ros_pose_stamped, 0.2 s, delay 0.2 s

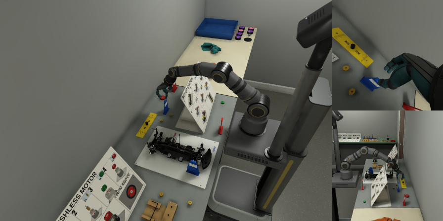R 640 -62 142, -11 3 -99, 99 2 -11, 28, tips 13 19 104, 17 59 105, 3 60 105. Base. Camera 133 944 1066, 32 -66 -68, -92 -39 -6
pose: {position: {x: 0.6404, y: -0.0624, z: 0.1416}, orientation: {x: -0.700, y: -0.712, z: 0.028, w: 0.052}}
gripper: {position: 0.0284}
thumb: {thumb_x: 0.0127, thumb_y: 0.0185, thumb_z: 0.1043}
index: {index_x: 0.0172, index_y: 0.0591, index_z: 0.1050}
middle: {middle_x: 0.0034, middle_y: 0.0598, middle_z: 0.1048}
base: {forward: 0.0000, left: 0.0000, turn_left: 0.000}

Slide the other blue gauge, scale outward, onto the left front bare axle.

pose: {position: {x: 0.6419, y: -0.0764, z: 0.1337}, orientation: {x: -0.696, y: -0.714, z: 0.052, w: 0.048}}
thumb: {thumb_x: 0.0128, thumb_y: 0.0185, thumb_z: 0.1043}
index: {index_x: 0.0168, index_y: 0.0590, index_z: 0.1051}
middle: {middle_x: 0.0034, middle_y: 0.0599, middle_z: 0.1048}
